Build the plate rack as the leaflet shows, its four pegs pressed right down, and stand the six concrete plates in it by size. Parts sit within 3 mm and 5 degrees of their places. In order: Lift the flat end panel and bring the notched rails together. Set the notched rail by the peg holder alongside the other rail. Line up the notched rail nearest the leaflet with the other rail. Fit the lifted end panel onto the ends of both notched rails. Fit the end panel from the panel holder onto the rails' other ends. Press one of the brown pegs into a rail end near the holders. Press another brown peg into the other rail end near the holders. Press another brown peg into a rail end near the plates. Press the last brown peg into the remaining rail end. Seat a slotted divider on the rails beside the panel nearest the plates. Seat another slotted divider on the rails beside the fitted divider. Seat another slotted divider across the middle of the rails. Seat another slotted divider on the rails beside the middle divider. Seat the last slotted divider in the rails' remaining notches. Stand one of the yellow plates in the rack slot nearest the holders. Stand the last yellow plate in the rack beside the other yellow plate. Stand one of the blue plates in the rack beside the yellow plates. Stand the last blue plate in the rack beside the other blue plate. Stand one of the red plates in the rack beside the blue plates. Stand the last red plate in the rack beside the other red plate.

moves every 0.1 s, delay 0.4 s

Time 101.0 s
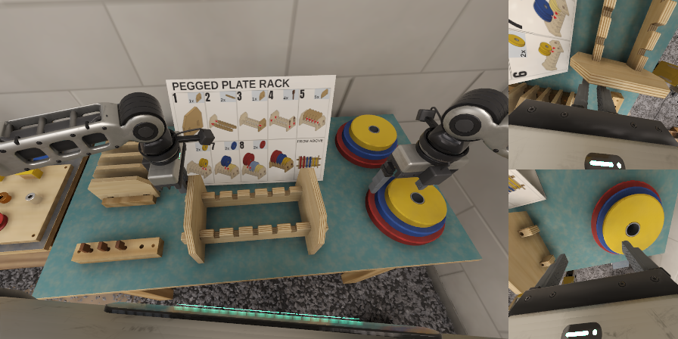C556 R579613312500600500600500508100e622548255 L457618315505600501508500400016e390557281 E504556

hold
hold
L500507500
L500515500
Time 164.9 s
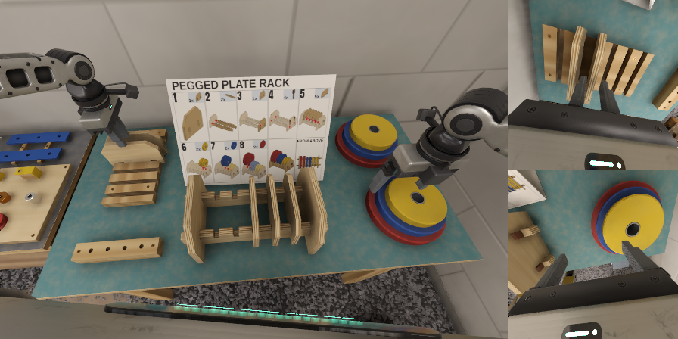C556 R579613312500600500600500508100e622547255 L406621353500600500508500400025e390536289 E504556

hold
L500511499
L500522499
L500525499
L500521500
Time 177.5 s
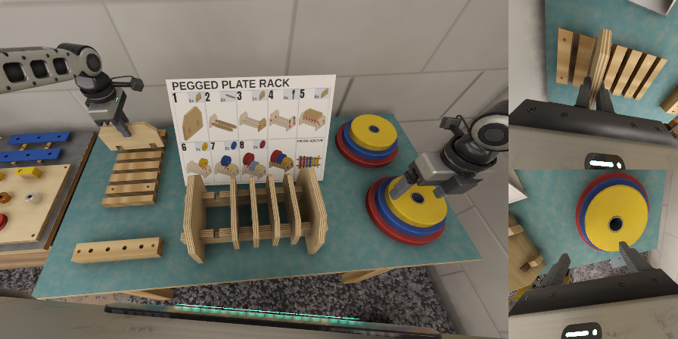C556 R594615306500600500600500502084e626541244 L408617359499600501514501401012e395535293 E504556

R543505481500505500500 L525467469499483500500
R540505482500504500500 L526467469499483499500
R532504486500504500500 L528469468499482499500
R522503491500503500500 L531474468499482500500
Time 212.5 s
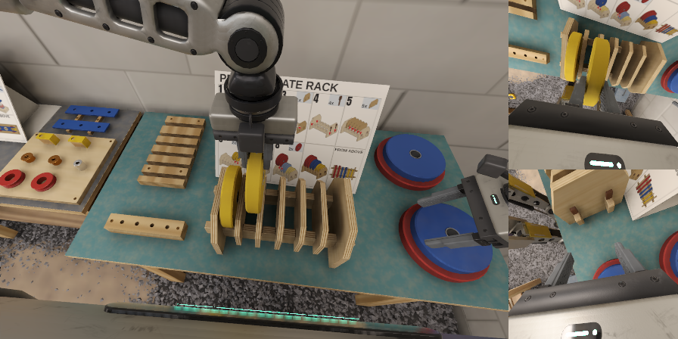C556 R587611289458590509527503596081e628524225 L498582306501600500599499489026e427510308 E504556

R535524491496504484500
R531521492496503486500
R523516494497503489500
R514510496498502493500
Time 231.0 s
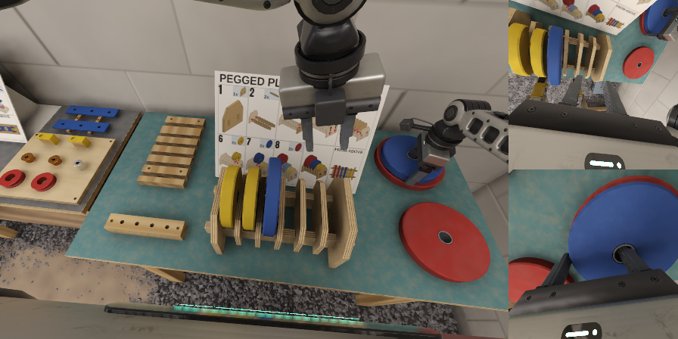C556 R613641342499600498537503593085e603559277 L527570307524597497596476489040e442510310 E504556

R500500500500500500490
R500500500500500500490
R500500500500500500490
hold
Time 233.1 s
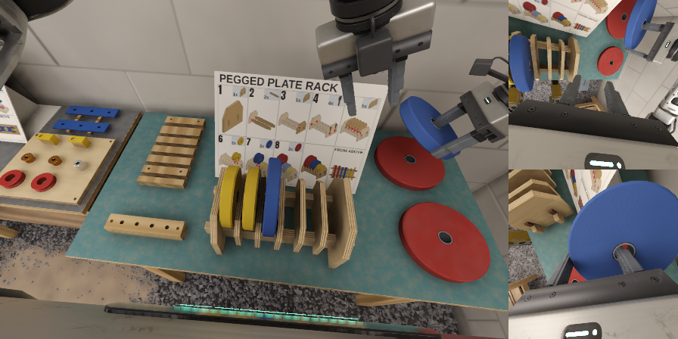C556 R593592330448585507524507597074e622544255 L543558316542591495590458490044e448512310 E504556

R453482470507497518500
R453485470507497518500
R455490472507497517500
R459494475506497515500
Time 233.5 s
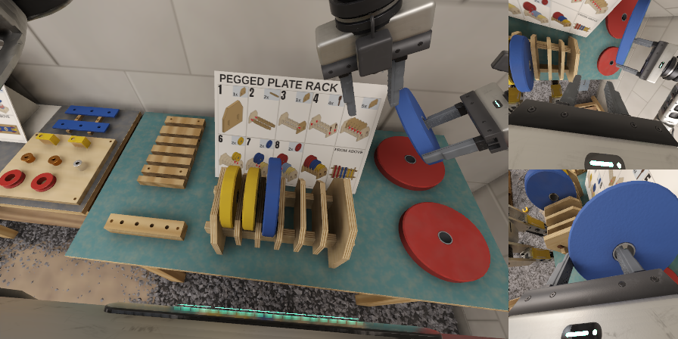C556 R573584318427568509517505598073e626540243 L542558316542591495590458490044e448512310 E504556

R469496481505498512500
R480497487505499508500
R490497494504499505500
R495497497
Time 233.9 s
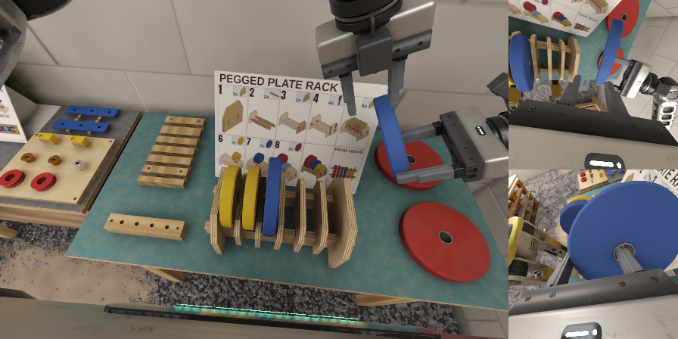C556 R554583305413548509512503599074e628537236 L543558316542591495590458490044e448512310 E504556

hold
R499496500
hold
hold
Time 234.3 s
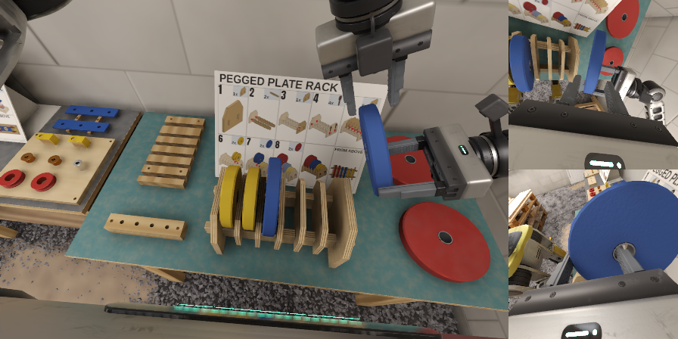C556 R550583303410543509510502599074e628538235 L542558316542591495590458490044e448512310 E504556

hold
R500497500 L505512498500499499500
L510525497
R500497500502500501500 L511528498500499500500
L510523499
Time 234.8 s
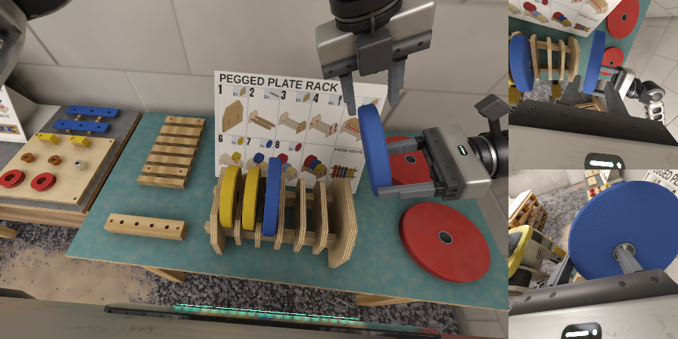C556 R550583303410543509511502599074e628537235 L542558316542591495590458490044e448512310 E504556

L506513498
hold
hold
L499499500500500499460
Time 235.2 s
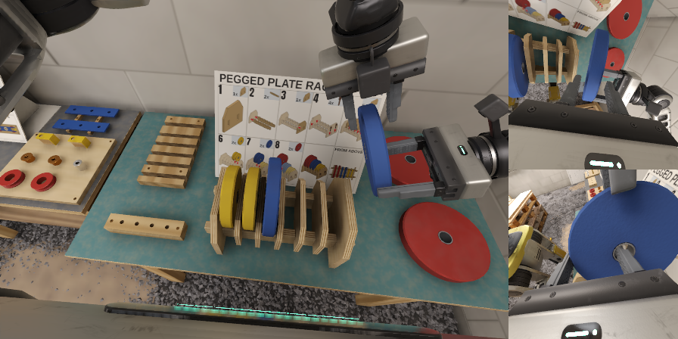C556 R550583303410543509511502599074e628537235 L547569315542590495590457491044e452518310 E504556

L500499500500500499460
L500500500500500500470
L500499499
hold
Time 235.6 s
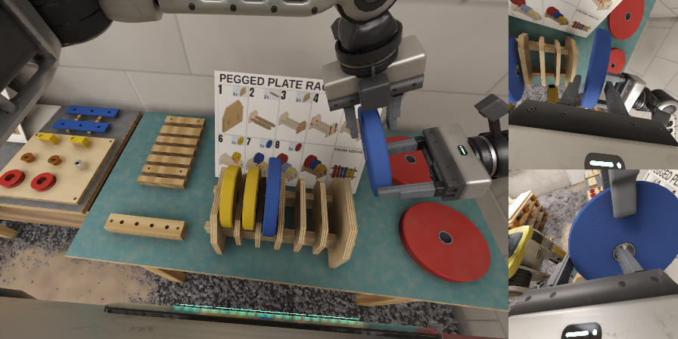C556 R550583303410543509511502599074e628538235 L547570315543590496590457491030e452518310 E504556

hold
R499499500502500501512
hold
R501501499502500500500
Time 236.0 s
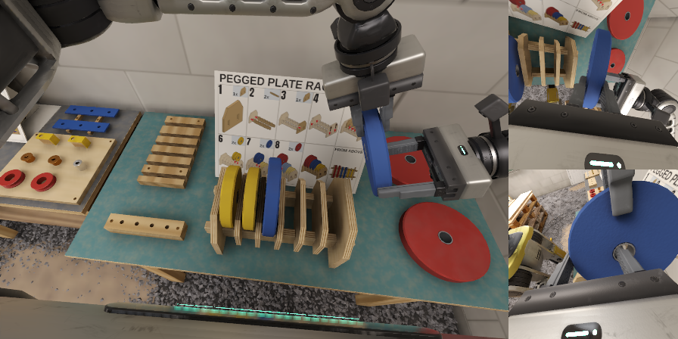C556 R550583303410543509511502599074e628537235 L547570315543590496590457491026e452518310 E504556

hold
hold
hold
hold
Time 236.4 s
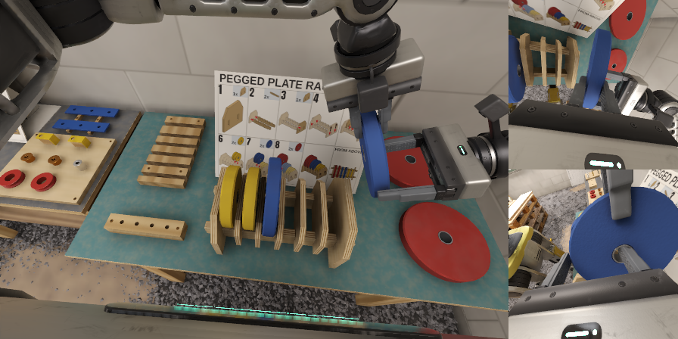C556 R550583303410542509511501599086e628537235 L547571315542591495590458491026e453518310 E504556

hold
R506496499 L500496500
R519490497
R531494497500500496500 L492498498501500502500
R537507498500499491500 L480500492501500508500e494488499
R536520500501497486503 L471500487501500512500e492482498
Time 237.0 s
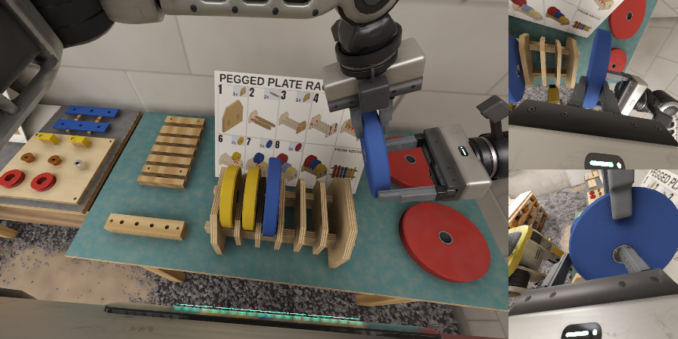C556 R550583303410542509510500599086e628537234 L548570315542591495590458491026e453518310 E504556

R532529501501496483500 L464501485502500514500e491480497
R529533502500497482500 L461501484502500515500e491483497
R529533503500497482500 L461501484502501516500e493485497
R530532502501497482503 L466500486502501515500
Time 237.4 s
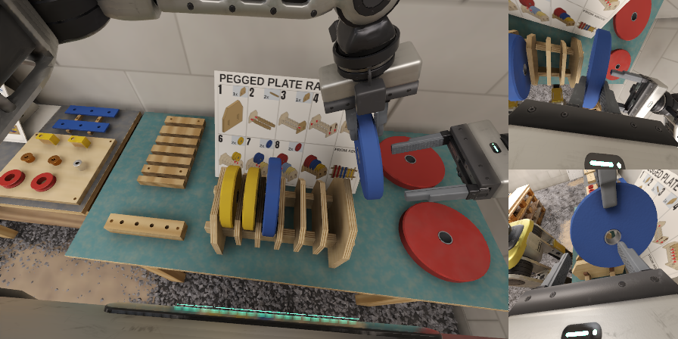C556 R566585302415553508508498600089e628532231 L540572312531595497595469491026e451514310 E504556

R530533502501497482500 L473499489501500512500
R530533502500497482500 L483498493501500507500
R530532503500497482500 L492498497
R531532503501497481504
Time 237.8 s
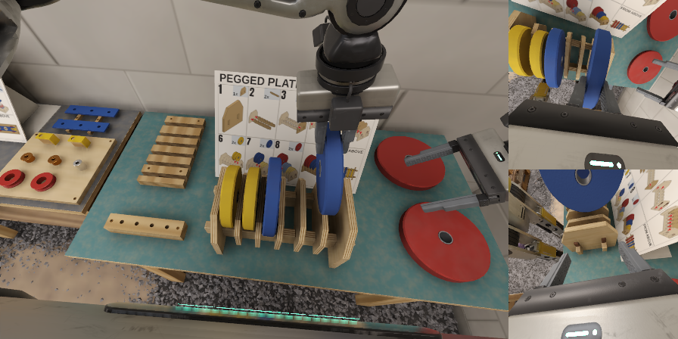C556 R577597304430571505503496600092e628535234 L526574306509600499599491489026e449508309 E504556

R531531502501497481500
R531531502501497482500
R531531503500497482500
R530530503500497482504
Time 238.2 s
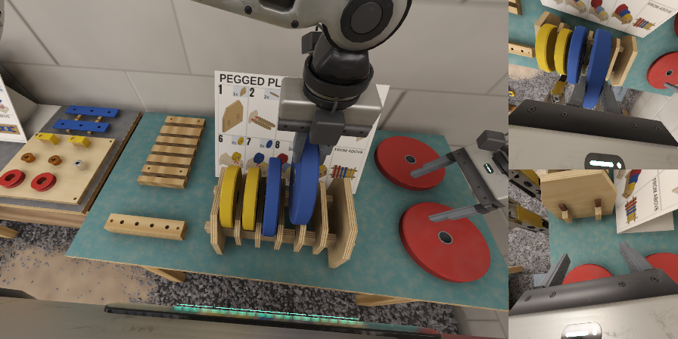C556 R593614305454589503496495600096e628539237 L520575303500600500599500489026e449507308 E504556

R530529503501496482500
R527526502501497484500
R521520501500498487500
R514512501501499492500
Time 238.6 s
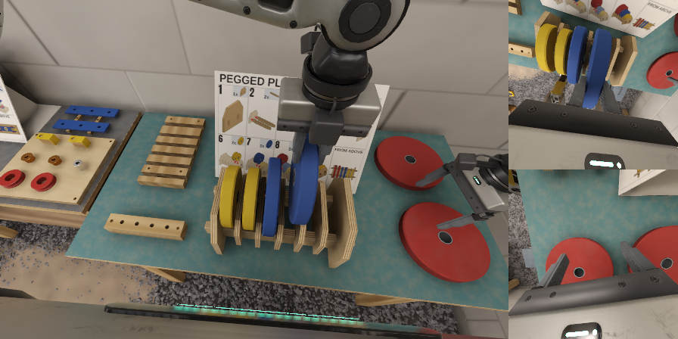C556 R606627306480598502490496599100e626545240 L520575303500600500599500489026e449507308 E504556

R506505501
R501501500500500499500
hold
hold
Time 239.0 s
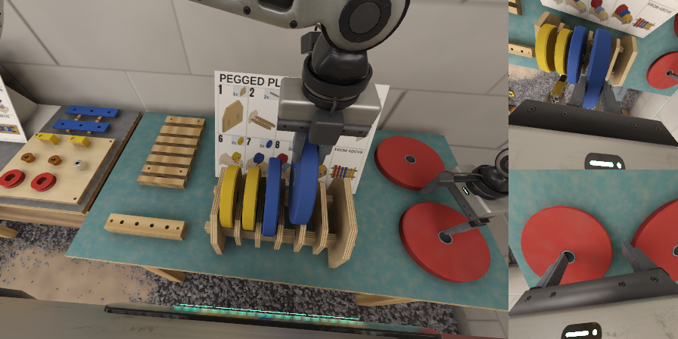C556 R615636307498600502486498599100e625549242 L520575303500600500599500489026e449507308 E504556

hold
R500499496499500500500 L499504499
R501499494498500499500 L498515499
R501499496 L498525500
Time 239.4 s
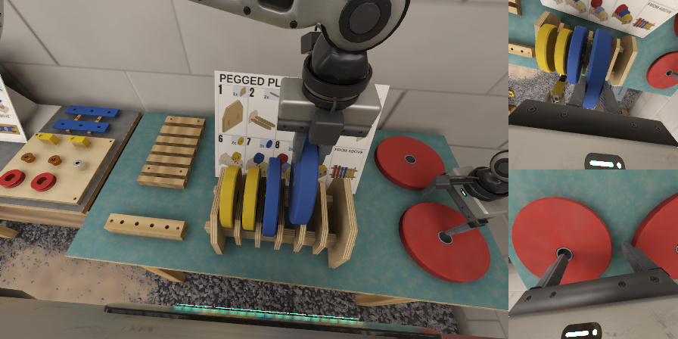C556 R616637308499600502486498599100e625549242 L520575303500600500599500489026e449507308 E504556

L499530500
L500532499e505515503
L500529499e506514502
L500519499e504509501
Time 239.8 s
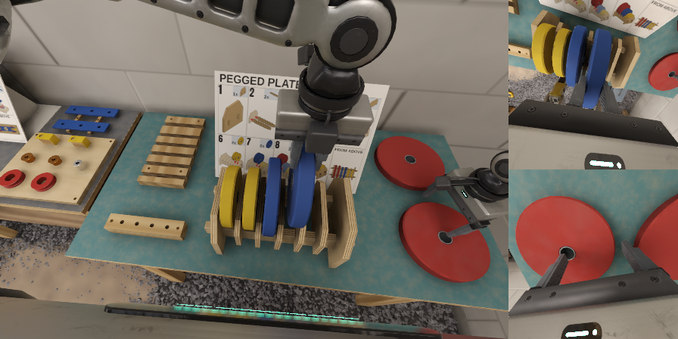C556 R616637306500600500486500599100e625549242 L519584303500600501599500489026e449511309 E504556

L500508499
L499504499
L499505499500500500510
L499505499500500500506
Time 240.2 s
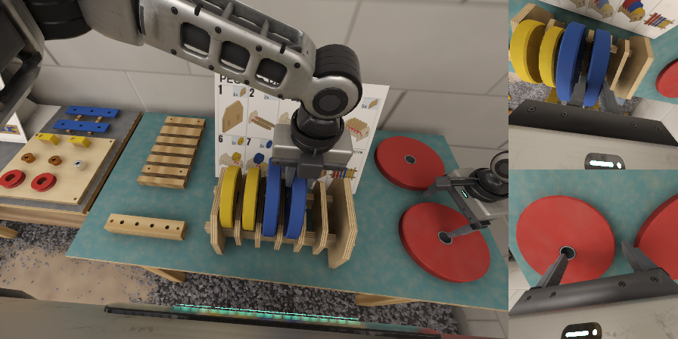C556 R616637306500600500486500599100e625549242 L519595303500600501599500489026e451517310 E504556

hold
hold
hold
hold
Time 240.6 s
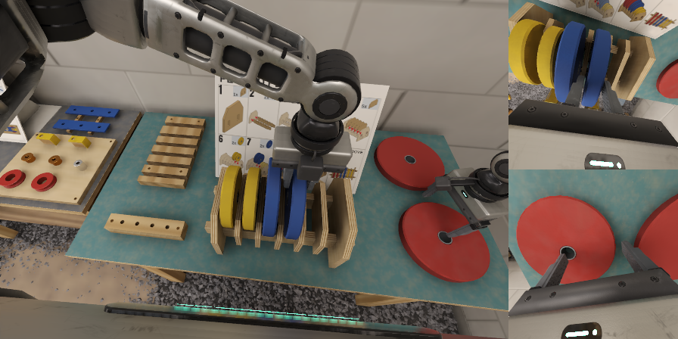C556 R616637306500600500486500599100e625549242 L519596303500600501599500489032e451517310 E504556

hold
L500499500
hold
hold
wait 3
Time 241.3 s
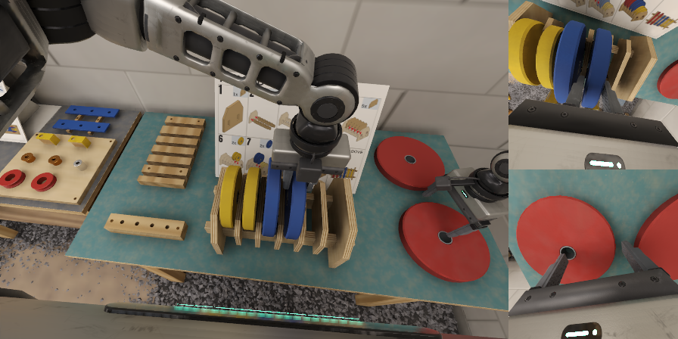C556 R616637306500600500486500599100e625549242 L519596303500600501599500489032e451517311 E504556

L500500501
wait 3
R500512500
R501524500499500500500
R500527500e494512509
R500522500
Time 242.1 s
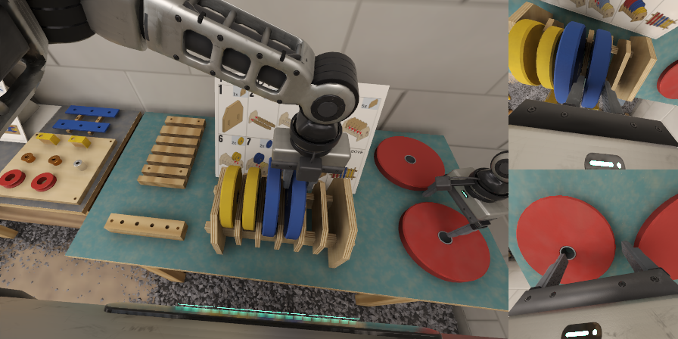C556 R616637306500600500486500599100e625549242 L519596304500600501599500489032e451517311 E504556

R500512500
hold
hold
R500500500500500500460
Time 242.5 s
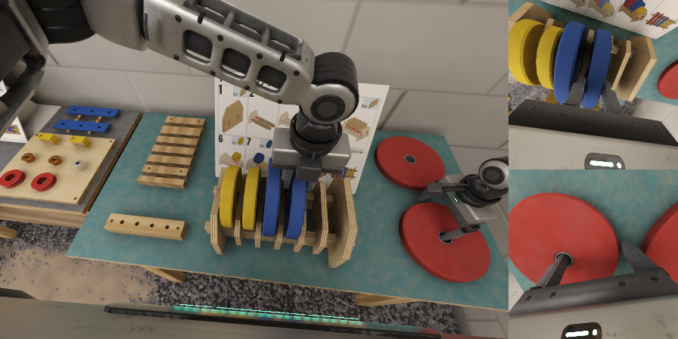C556 R617646306500600499486501599100e622554246 L519596304500600501599500489032e451517310 E504556

R500500500500500500460
R500500499500500500460
R500500499500501500490
R500500499500501500490
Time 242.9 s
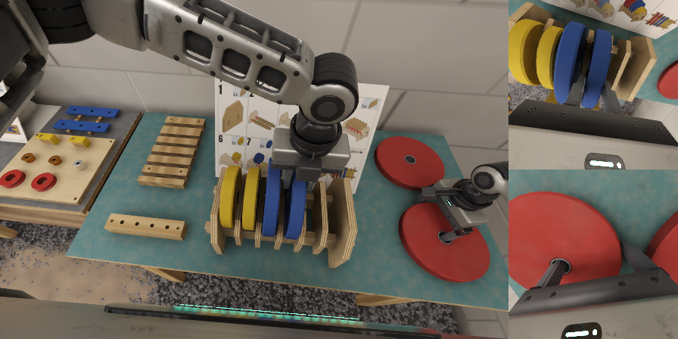C556 R617648306500600500486501599095e622554246 L519596304500600501599500489032e451518311 E504556

R500500499500501500490
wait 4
R499488499500501501500 L500485500
R495475500500501503500 L501468500500500499503
R484464502499502508500 L506456499499500496500
R472456503497502513500 L512451497499500493504
R464459505497503516500 L517449498499500490500e494479495
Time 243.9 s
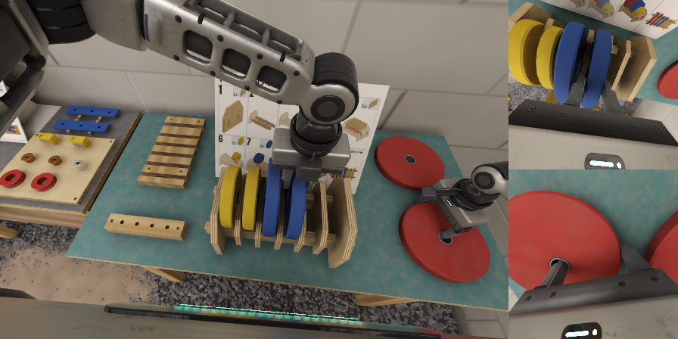C556 R616648306500600500485500599089e623554245 L519596303500600500599500489032e451516310 E504556

R464463505497503516500 L520449497498500488503
R464466503497502517500 L521450496498500487500
R464465504498502517500 L520454497498500488500
R464465504498503517500 L515463498499500490500
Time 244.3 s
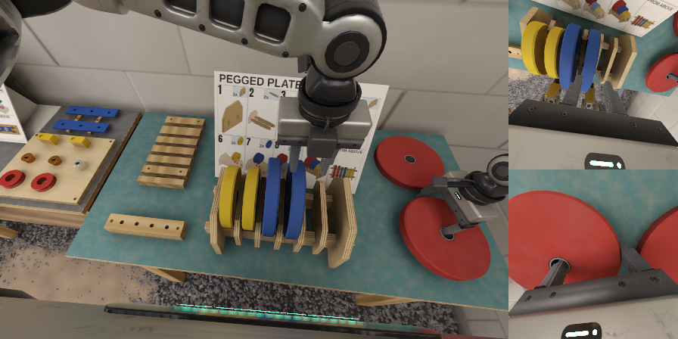C556 R607635307484599502489496599089e625547242 L523576303508600500599492489039e447508309 E504556

R464466503497503517500 L511474498499500493500
R464466503497503518500 L505486499500500496500
R464465503497502518500 L501496499500500499503
R465465504497502518500
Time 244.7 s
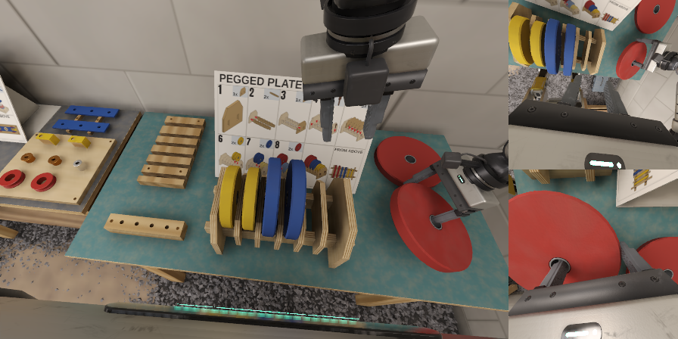C556 R591622309460591503494494600089e626545241 L532555302526597497596474490042e446503307 E504556

R464465504497503518500
R464465504497503518500
R465464503497503518500e499501505
R466464503497503519500e498504505
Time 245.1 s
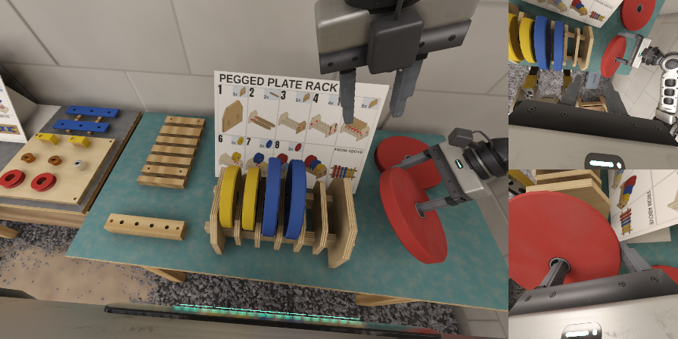C556 R576609310438578505499494600089e626545241 L534549302530595496595470490045e446502307 E504556

R466464503497503519500e498505504
R466465503497502518500e497507506
R469467503497502517500e497508505
R476473502497502514500e497507505
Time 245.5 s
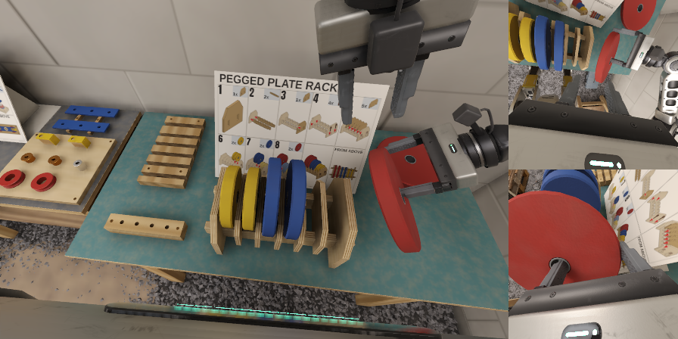C556 R560595313420559508506494600089e625546241 L534550302530595496595470490045e446502307 E504556

R484481501497501510500e498505504
R491487500497500507500e498504504
R496492500e499502502
Re500499501
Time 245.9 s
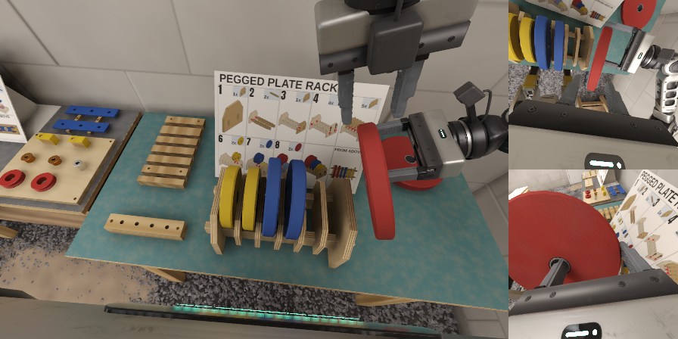C556 R546582314408538511510497599089e624549243 L534550302530595496595470490045e446502307 E504556

R500495499496501502500
hold
R500496499496500502500
R500497499496500502500
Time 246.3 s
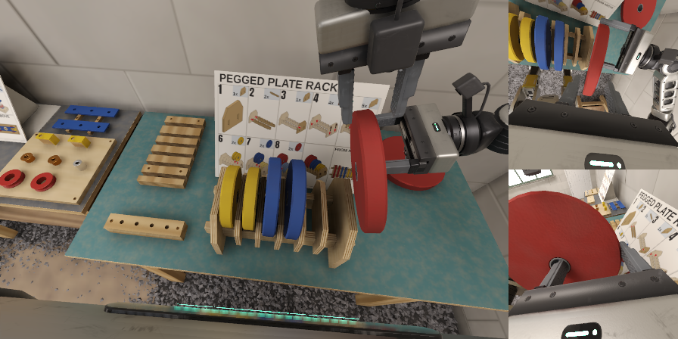C556 R543579315406532511511497599089e624550244 L534549302530595496595470490045e446502307 E504556

hold
hold
hold
hold
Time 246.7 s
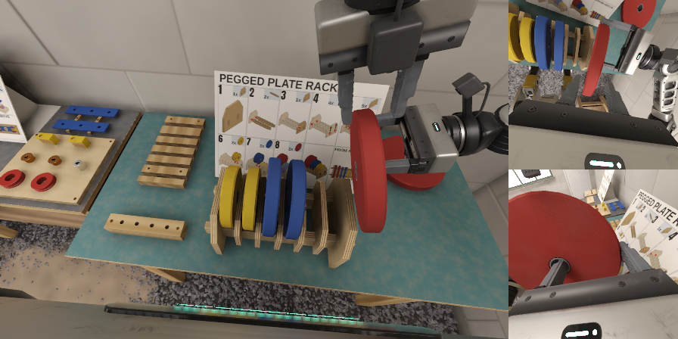C556 R543579315406532511511498599089e624550243 L534550302530595496595470490045e446502307 E504556

R500495499
R499495498
R499495498
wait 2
L504512497501502500500e503503501
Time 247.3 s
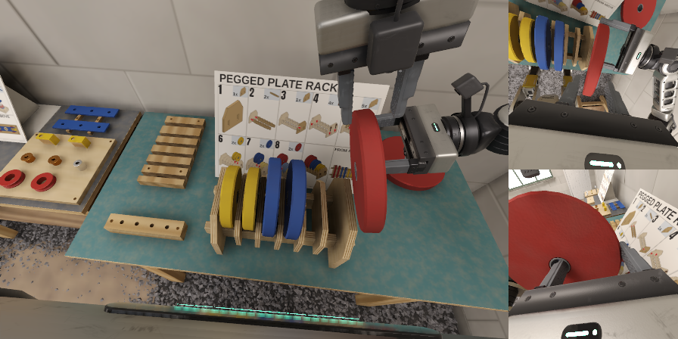C556 R543579315406531512512498599089e624550243 L534550302530595496595470490045e446502307 E504556

L508524496e507507502
L509527497e508510503
R500496499496500502500 L507523499500501499500e507511503
R500496499 L503513499
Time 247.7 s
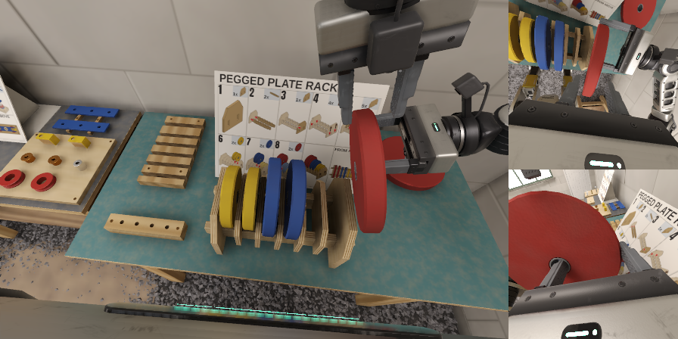C556 R543579315406532512512499599089e624550243 L536553301530595496595470488045e447503307 E504556

L501504499
R500495499497500502500
hold
L499499499501500500460
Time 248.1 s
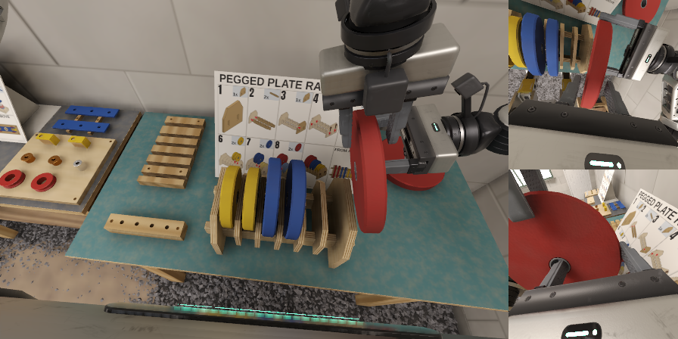C556 R543579315406531511512499599089e624550243 L538561301531595496594469487045e449507308 E504556

L499499499501500500460
L499500499500500500472
hold
hold
